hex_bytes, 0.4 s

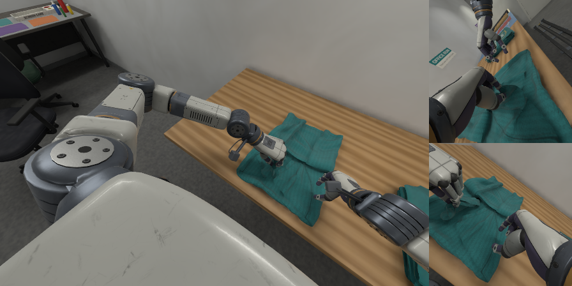R 341 518 185, -17 98 11, 46 -2 89, 21, tips 15 22 125, 15 72 125, 7 44 75, -10 40 66, -21 39 60. L 221 535 289, 32 95 1, -85 28 45, 0, tips 16 -41 122, 17 -55 124, 7 -45 63, -11 -43 56, -22 -42 51. Base. Head 39 54. Camera 609, 0 81 58, 100 0 0

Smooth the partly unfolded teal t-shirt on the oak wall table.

8AF82682383774056DC7580080080080080080080080080080080080080080080075188E76B9168367D2FFF800800800800800800800800800800800800800800800800800800800800
